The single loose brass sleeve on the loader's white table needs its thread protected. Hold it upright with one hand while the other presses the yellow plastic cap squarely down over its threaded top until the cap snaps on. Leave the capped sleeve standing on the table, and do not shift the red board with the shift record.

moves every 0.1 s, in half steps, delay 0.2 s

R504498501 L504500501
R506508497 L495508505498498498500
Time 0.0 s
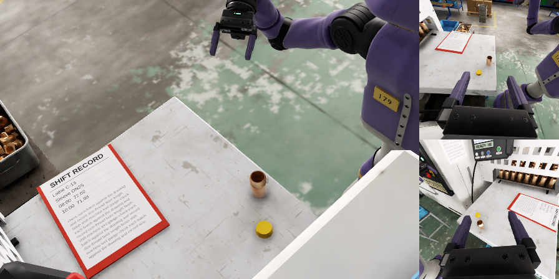C553 R488696453474529408404497526068e521733508 L541706363439535571577504564068e611718354

R509522489500498500500 L484522514495494493500
R512542481498494500500 L471540524490488485500
R515560474498494500500 L457556533487484478500
R518572468500494500500 L451566538485482476500
R521578464500492500500 L446568541483480476500
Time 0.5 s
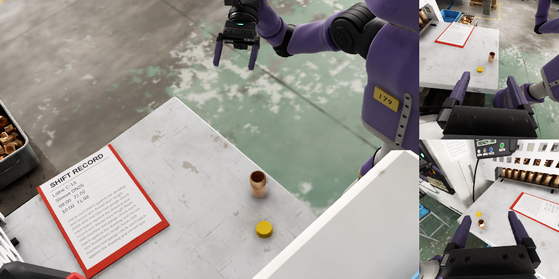C553 R490706449477529407403498523068e526741505 L533714367438547563571500570068e609719355

R521580464498490498500 L446568541481480475500
R521578464498490498500 L449570540481480475500
R523578465500492500500 L449570540483480476500
R523580465500492500500 L451568540483480476500
R521580464498490498500 L455562535481480475500
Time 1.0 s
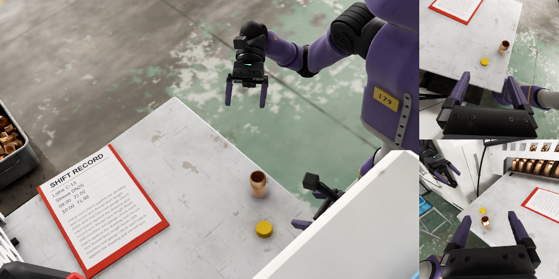C553 R495728438485527405401499515068e540754498 L518734379443570542557497582068e598721358

R521578464498490498500 L460558531481480473500
R518576468500492500500 L462558527485482478500
R514572472500494500500 L464560526488486484500
R511558479 L473554521491490489500
R507540489500498500500 L484542512493492491500
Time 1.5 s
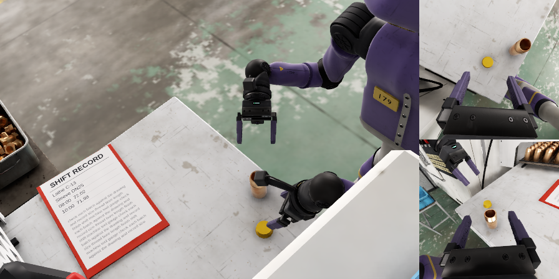C553 R499750429493526404400500508068e552759492 L505752387455586523543499590068e581722366

R505522495 L496526503495494493500
R502508498e495502489 L502510500
R502500500
hold
hold
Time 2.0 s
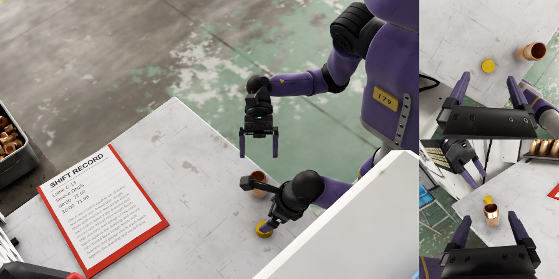C553 R499756427494526404400500507068e554760490 L503759389458589518539500592068e577723369

hold
hold
R506496501 L506496501
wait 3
R501518490 L498518502
R499538478 L493538505
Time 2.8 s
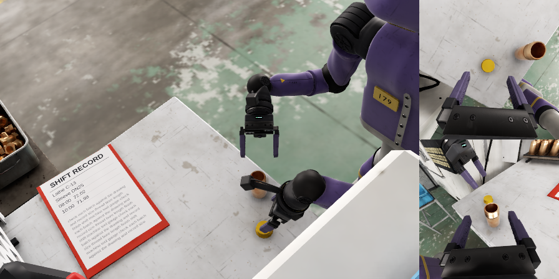C553 R500756427493526404400500507068e554760490 L503758389458589518539500592068e578723369

R498548469 L489552509
R498552467502500500494 L487560508500500502495
R500542468 L491552505
R500526468500500500490 L498540504500498500495
R500516468 L502534502
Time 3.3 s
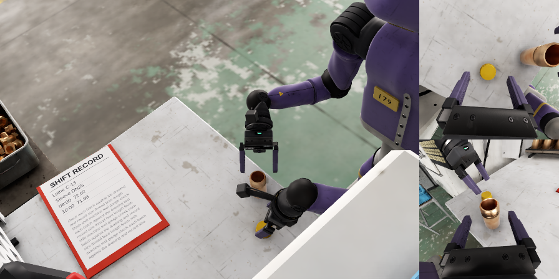C553 R498768420494526404400500506066e554761485 L499771390458589518539500592063e575728374

R502510472 L502526500
R502504484 L504514501
hold
R504498501
R504500501500500500460 L504498501500500500460
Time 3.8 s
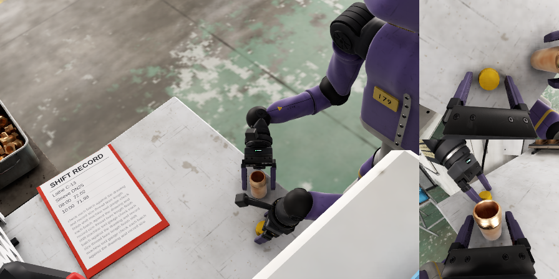C553 R498771413494526404400500506058e553762481 L499779390458589517538500592059e575730376

R504500501500500500460 L504498501500500500460
R504498501500500500460 L504498501500500502460
R504498501500500500460 L504498501500500502460
L504498501500500500490
L504498501500500500490
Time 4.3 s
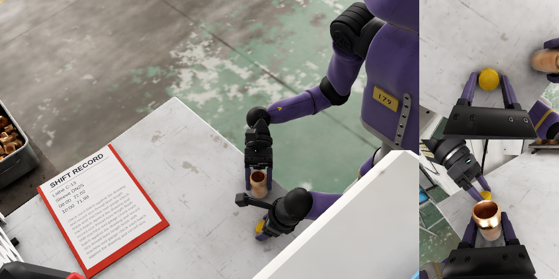C553 R498772413494526404400500506040e553762481 L499779391458589517538500592040e575731376

L504498501500500500490
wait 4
L506482503500502500500
L505462507500504500500
L503440510500504500500
L502424514500506500500
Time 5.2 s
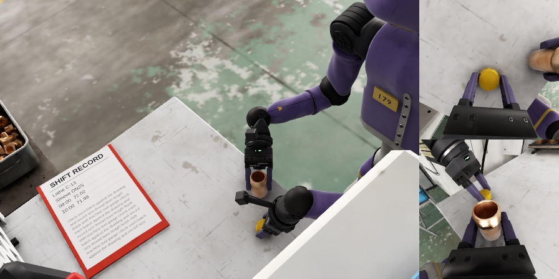C553 R498772413494526404400500506040e553762481 L499775391458589518540500592040e575729375

L503420527500508500500
L503426541500508500500
L501450557500510500500
L499476568502510500500
L499492574502510500500
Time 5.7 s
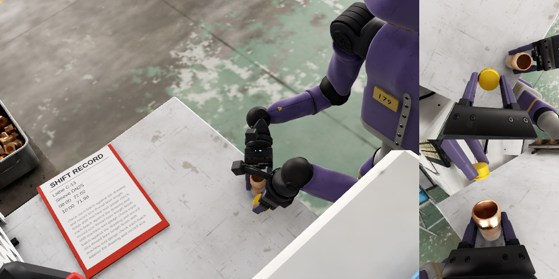C553 R498772413494526404400500506040e553762481 L498756400460589520546501589040e571721374

L499502570500508500500
L501506555500506500500
L504504535502506500500
L504502517
hold
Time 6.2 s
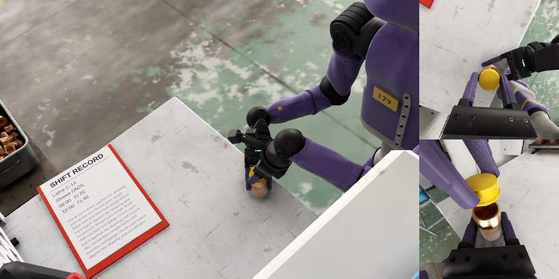C553 R498772413494526404400500506040e553762481 L497756417462589524552500585040e566721381

L504498501
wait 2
L504506501
L504514501
L504514501
L504510499
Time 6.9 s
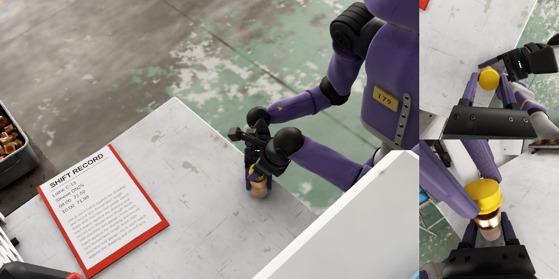C553 R498772413494526404400500506040e553762481 L497758417462589524553500585040e566722382

L504510499
L504510501
L504508501
L504512501
hold
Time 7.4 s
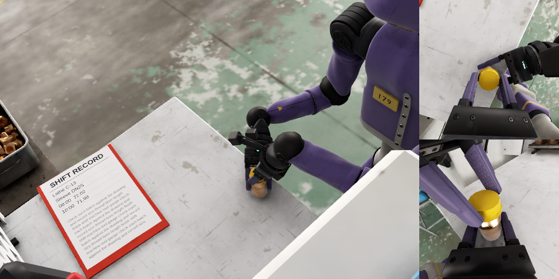C553 R498772413494526404400500506040e553762481 L497760417461589524553500585040e566724382

hold
L504504501
L504500501
L504496501500500500500
hold
hold
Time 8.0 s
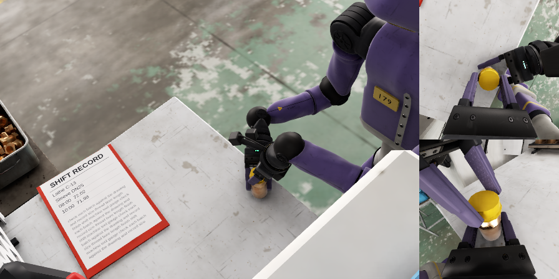C553 R498772413494526404400500506040e553762481 L497761417461589524553500585040e566724382

R504498499500500500528 L506494501500500500513
hold
hold
R502498500
R502498500
hold
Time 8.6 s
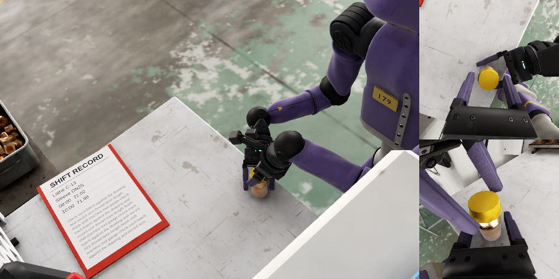C553 R498771413494526404400501506066e553762481 L497760417461589524553500585053e566723382

R503498508 L504490499
R505494527 L506474497
R506490549e507498521 L513456494500500500503
R507488569 L522438487
R509476572 L530434474500500500512
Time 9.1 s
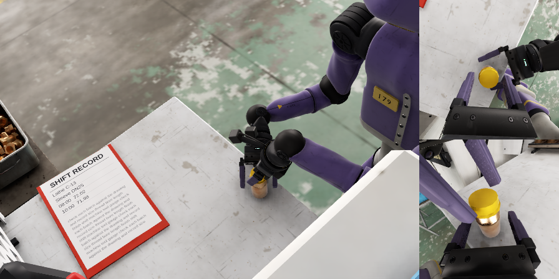C553 R498771417494526404400500507068e554761484 L498756417461589524553500585053e566721380

R508458566 L535442460
R506454549 L533456460500500500503e522490471
R504462529 L526470469
R502476514 L516484482
R503490506 L509494493
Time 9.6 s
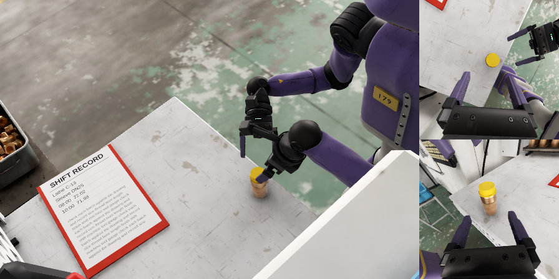C553 R499762434494526404400500507068e556759494 L505741409461589524552501585068e571716372

R504496502
hold
hold
hold
hold
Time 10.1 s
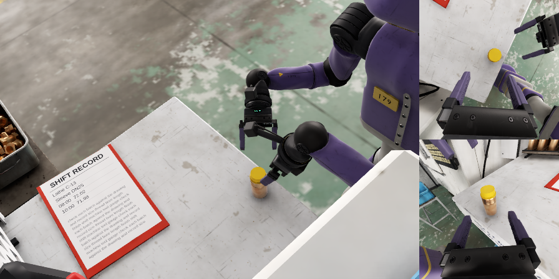C553 R499760436494526404400501506068e556758495 L506740407461589523553500585068e572716371

hold
hold
hold
hold
hold
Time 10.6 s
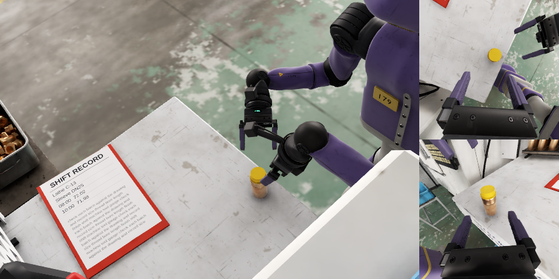C553 R499760436494526404400501506068e556758495 L506740407461589523553500585068e572716371

hold
hold
hold
hold
hold
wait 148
done
